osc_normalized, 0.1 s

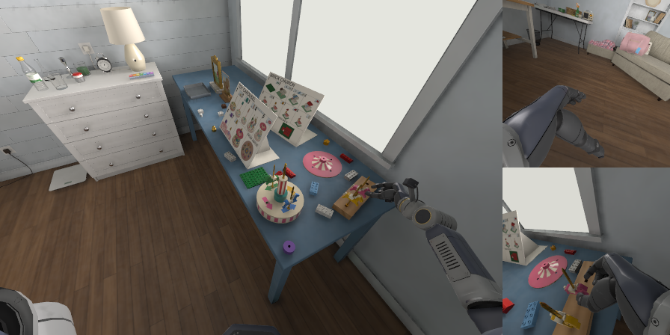R 606 -433 877, 55 53 -64, 69 -72 0, 18, tips 15 24 124, 15 71 125, 6 43 74, -10 40 66, -21 40 60. L 46 438 629, 37 67 -64, 87 -49 0, 96, tips 15 12 123, 21 -106 124, 4 -106 125, -13 -107 122, -28 -104 102. Base. Head 3 45. Camera 113 4 1470, 71 4 -71, 5 -100 0

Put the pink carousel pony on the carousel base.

[0.009, 0.011, -0.014, 0.004, 0.004, 0.003, 0.72, 0.000, 0.011, 0.000, 0.001, -0.012, 0.000, 0.000, 0.000, 0.000, 0.000, 0.000, 0.000, 0.000, 0.000, 0.000, 0.000, 0.000, 0.000, 0.000, 0.000, 0.000, -1.00, 0.000, 0.000, 0.000, 0.000, 0.000, 0.000, 0.000, 0.000, 0.000, 0.000, 0.000, 0.000, 0.000, 0.000, 0.000, 0.000, 0.000, 0.000, 0.000, 0.000]
